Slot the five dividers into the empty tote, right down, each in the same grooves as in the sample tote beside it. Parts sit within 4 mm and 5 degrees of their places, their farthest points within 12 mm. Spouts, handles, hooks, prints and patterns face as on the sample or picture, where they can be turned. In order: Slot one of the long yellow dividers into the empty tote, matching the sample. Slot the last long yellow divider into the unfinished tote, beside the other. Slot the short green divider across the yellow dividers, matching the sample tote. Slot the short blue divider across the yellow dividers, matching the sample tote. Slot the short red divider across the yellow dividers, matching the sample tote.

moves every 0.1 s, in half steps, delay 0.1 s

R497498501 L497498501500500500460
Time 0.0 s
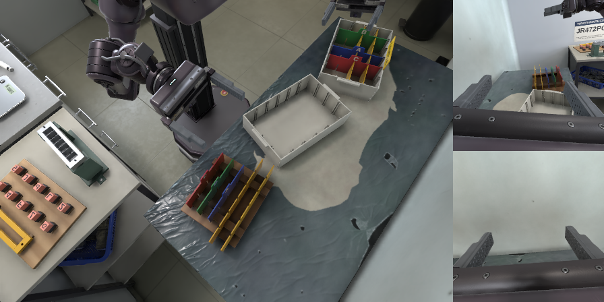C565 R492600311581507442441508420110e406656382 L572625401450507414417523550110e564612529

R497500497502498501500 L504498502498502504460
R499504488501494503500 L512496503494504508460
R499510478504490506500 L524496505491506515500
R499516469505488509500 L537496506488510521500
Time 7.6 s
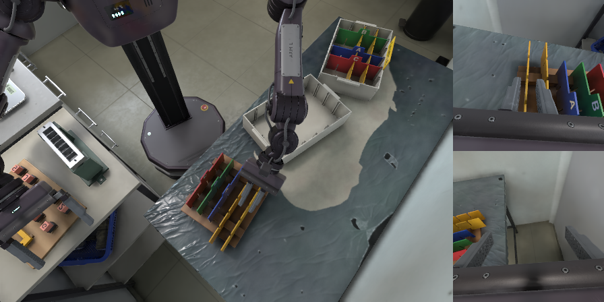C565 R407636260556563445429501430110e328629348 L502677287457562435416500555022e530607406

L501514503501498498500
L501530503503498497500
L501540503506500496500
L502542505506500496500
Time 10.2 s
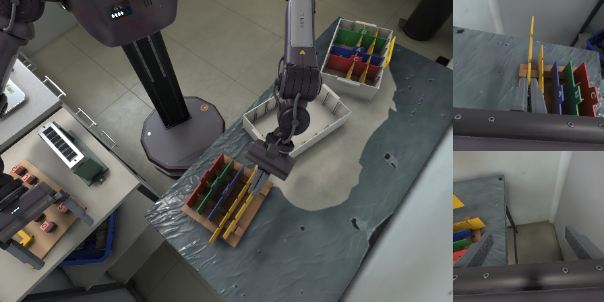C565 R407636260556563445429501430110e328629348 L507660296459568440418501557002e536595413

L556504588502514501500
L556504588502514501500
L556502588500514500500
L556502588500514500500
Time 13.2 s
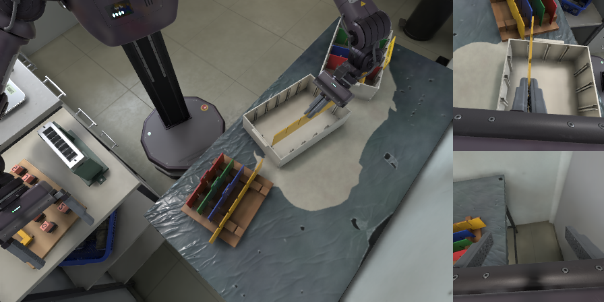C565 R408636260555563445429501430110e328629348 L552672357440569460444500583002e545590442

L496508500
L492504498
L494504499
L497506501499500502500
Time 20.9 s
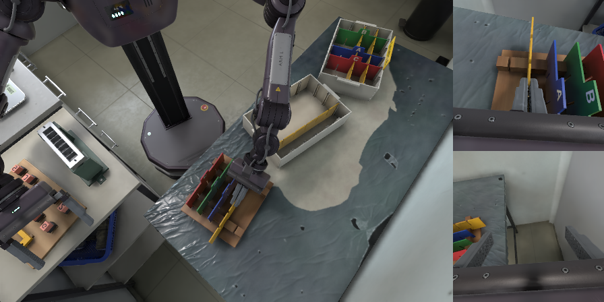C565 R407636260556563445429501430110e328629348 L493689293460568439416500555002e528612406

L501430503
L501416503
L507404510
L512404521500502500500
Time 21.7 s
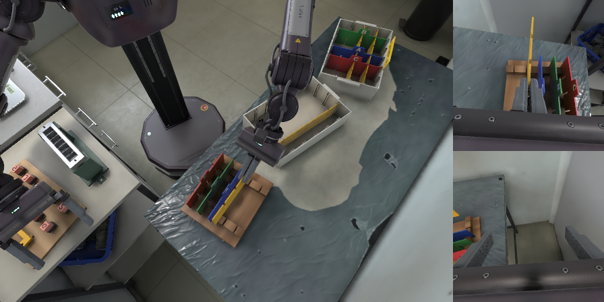C565 R407636260556563445429501430110e328629348 L501660305457568441420501560002e539598418

L559506591500514500500
L560506590500514500500
L560504590500514500500
L559502591500514500500
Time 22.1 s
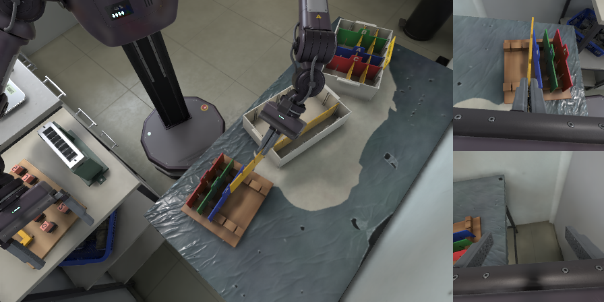C565 R407636260556563445429501430110e328629348 L515661324451568446426501568002e544596435

L559502591500514500500
L557504590502514501500
L558504589502514501500
L560504590500514500500
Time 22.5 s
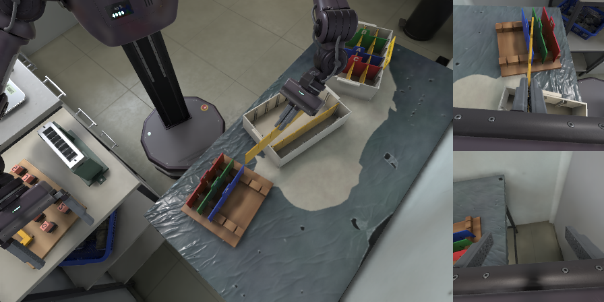C565 R407636261556563445429501430110e328629348 L528661344445568452434500575002e545593449

L560502590500514500500
L554506587500512500500
L544514571500510500500
L533526553502508501500
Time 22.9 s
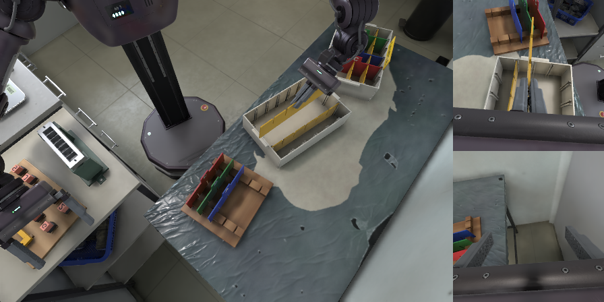C565 R408636261555563445429501430110e328629348 L541663363441568456441501581002e545591458

L518534528e502498486
L503538508501502498500
L497524501
hold
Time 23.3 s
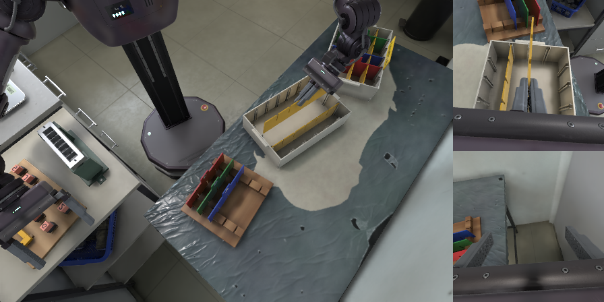C565 R408636260555563445429501430110e328630348 L544670368440568459444500583002e545591457

hold
hold
L500502500
L500508500501500498500
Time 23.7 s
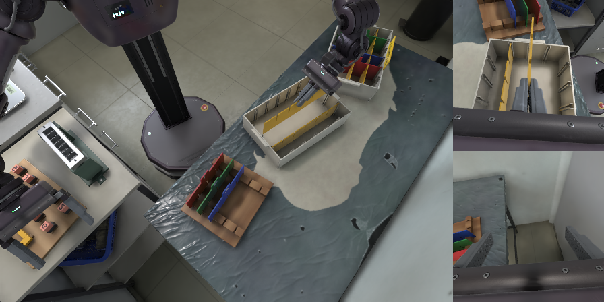C565 R408636261555563445429501430110e328630348 L544671368440569459443500582002e545591457

L499510502
L499510502
L496508500
L492506498
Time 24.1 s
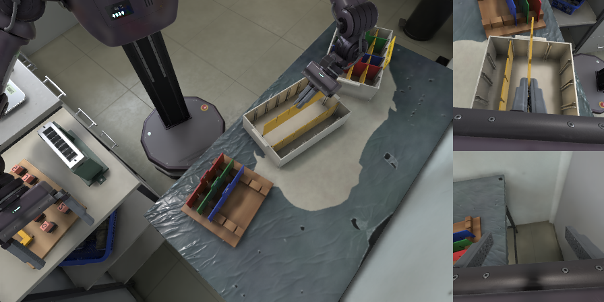C565 R408636260555563445429501430110e328629348 L544673368440569459444500583002e545592456

L494506499
L497506501499500502500
L501506503
L501508503499500502500
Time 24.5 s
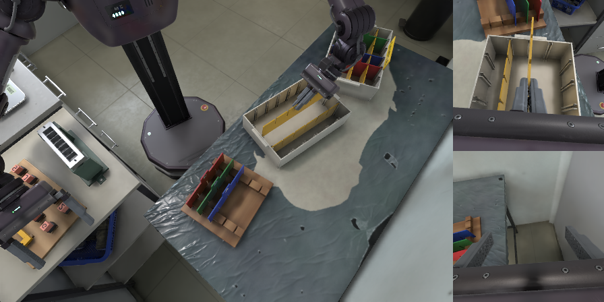C565 R408636261555563445429501430110e328629348 L544675367440569459443500582002e545593455

hold
hold
hold
L499520502
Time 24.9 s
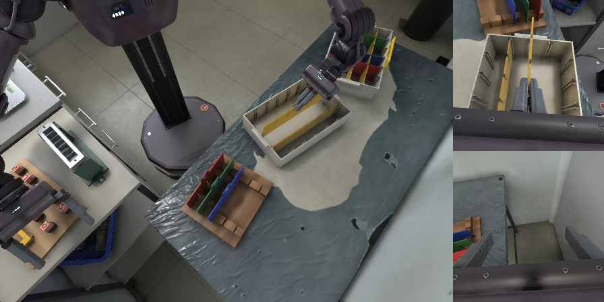C565 R408636260555563445429501430110e328629348 L544676367439568459444500583002e545593455

L499542502
L499552502
L499554502
L499548502
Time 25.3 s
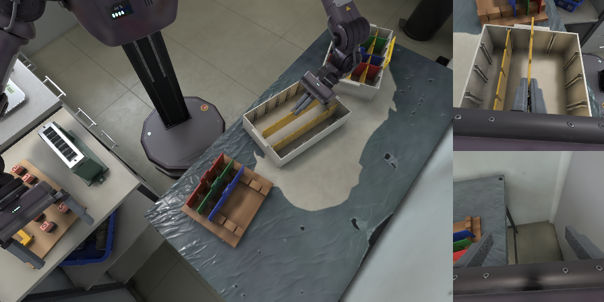C565 R407636261555563445429501430110e328629348 L544684367439568459444500583002e545596452

L499540502
L499530502
L499524502
L499514502
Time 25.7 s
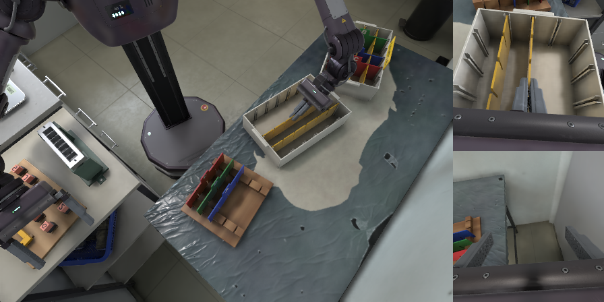C565 R407636260555563445429501430110e328630348 L544692367439568459444500583002e545599449

L499510502501500498500
hold
hold
L499506502
L499502502500500500528
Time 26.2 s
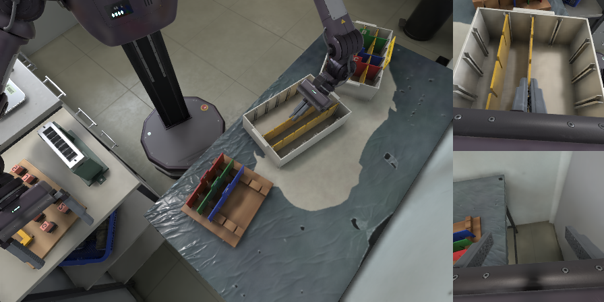C565 R407636261556563445429501430110e328629348 L544692367439568459444500583002e545600448

hold
hold
hold
hold
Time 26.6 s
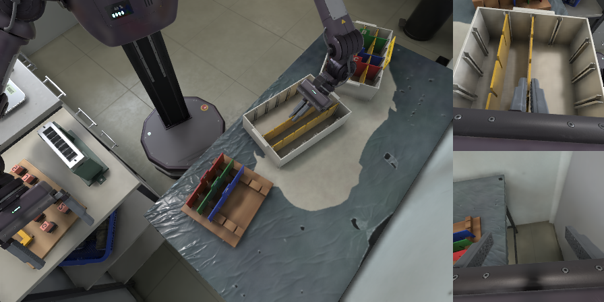C565 R407636260555563445429501430110e328630348 L544692368439568459444500583013e545600449

hold
L498492504
L502474505
L503454503
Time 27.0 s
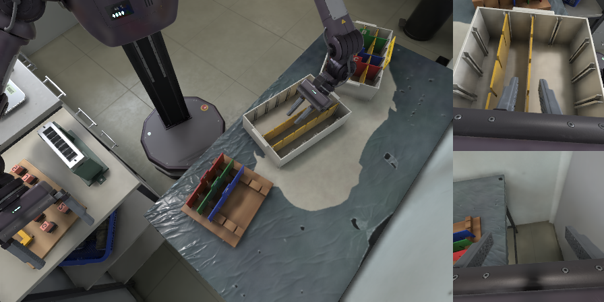C565 R407636260555563445429501430110e328630348 L544691368439568459444500583030e545599449

L496438498500498500500
L484432486500496500500
L460446464499492502500
L436468444497490501500
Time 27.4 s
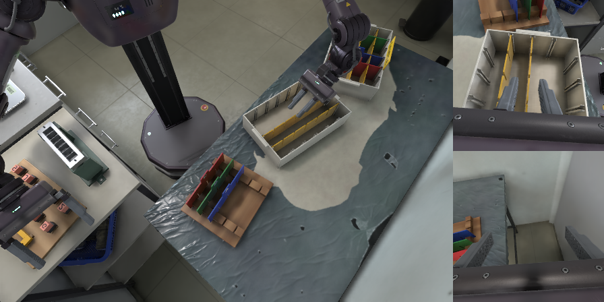C565 R408636261555563445429501430110e328629348 L542678365441568457441500581030e545595454

L425484434497488501500
L423488433499486502500
L423490433498486504500
L425490434497486503500
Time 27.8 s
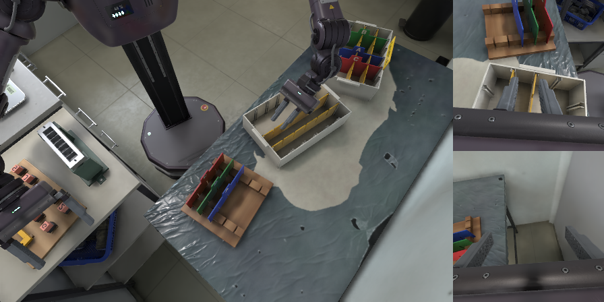C565 R407636260555563445429501430110e328629348 L526675351444567451434500575030e545596455

L425490434497486501500
L425490434497488501500
L425490434497488501500e498512448
L425490434497486501500e496510447
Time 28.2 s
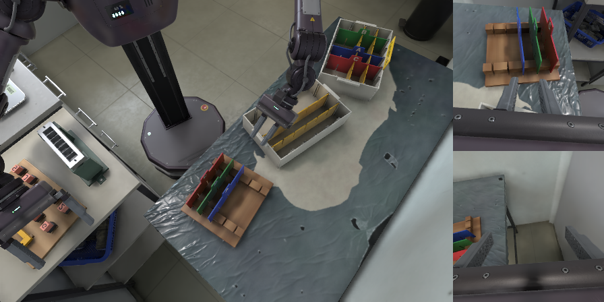C565 R407636260555563445429501430110e328629348 L509673336448565445427500568030e545600448

L425488434497486501500
L426490437497486501500
L426490437497486501500
L427492438497488501500
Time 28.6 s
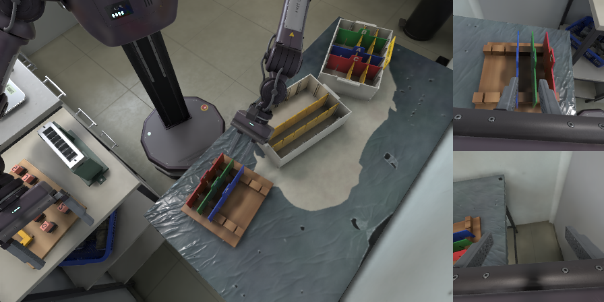C565 R407636260555563445429501430110e328629348 L493671321454564438420500560030e543603436

L438500443499490502500
L452510451499492502500
L467518462
L480522473
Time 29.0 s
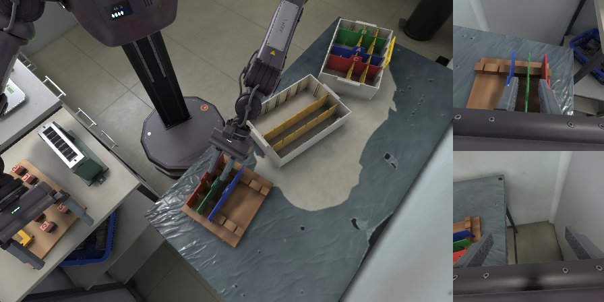C565 R407636260555563445429501430110e328629348 L480672308457563435416500555030e538608422

L491514487
L498504499
hold
hold
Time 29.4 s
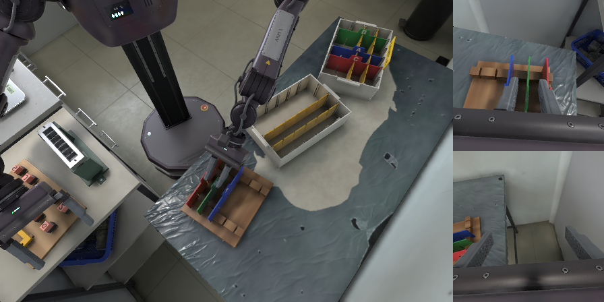C565 R407636260556563445429501430110e328629348 L478675305457563435416500555030e536610418

hold
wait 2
L503498503
hold
hold
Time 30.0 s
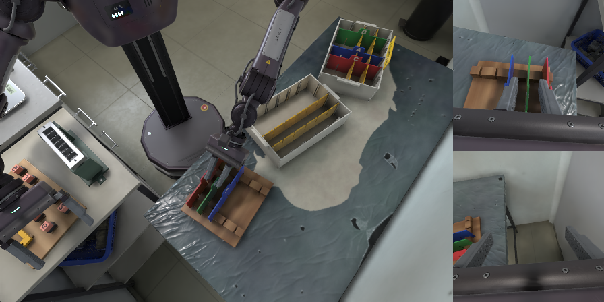C565 R407636260556563445429501430110e328629348 L478675306457563435416500555030e536610418

hold
L498516504
L497532503
L498536504
L498530504
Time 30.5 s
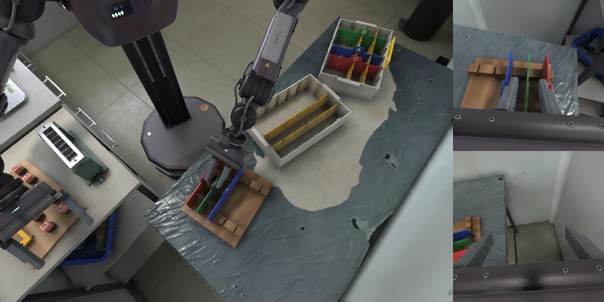C565 R407636260556563445429501430110e328629348 L478679306457563435416500555030e535611418

L500518504498500499500
L501506503
L501500503
L499498502500500500470
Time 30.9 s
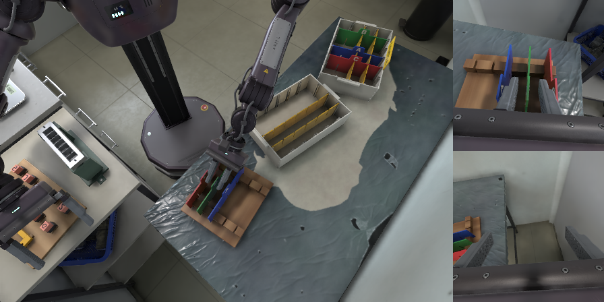C565 R407636260556563445429501430110e328629348 L478683306458563435416501555030e534613418

hold
L501498503
hold
hold
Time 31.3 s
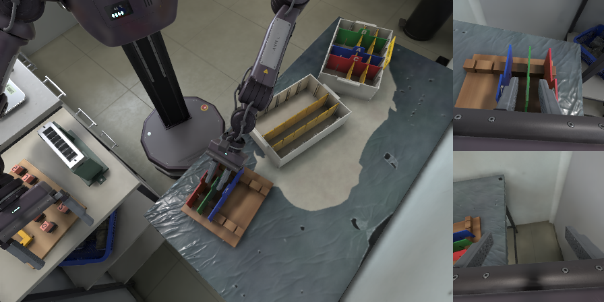C565 R407636260556563445429501430110e328629348 L478683306458563435416501555030e534613417

hold
hold
hold
L501494503
